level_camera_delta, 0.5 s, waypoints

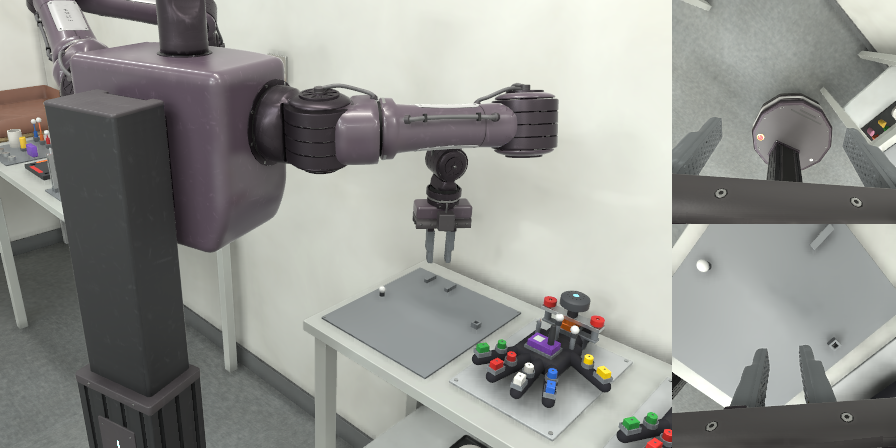R 220 604 1189, 1 100 0, 100 -1 6, 27. L -287 433 1441, 0 100 0, 99 0 -12, 110. Base. Camera 747, 0 41 91, 100 -1 0

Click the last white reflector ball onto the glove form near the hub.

R411530567500496500500 L499500500500501500500 B500500500
